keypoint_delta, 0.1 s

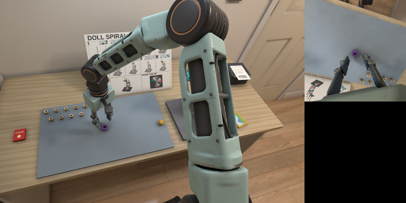R -134 698 456, 0 100 0, -69 -1 -73, 48. Base. Camera 770, 8 77 63, 99 -10 0

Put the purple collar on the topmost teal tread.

R500503500 B500500500
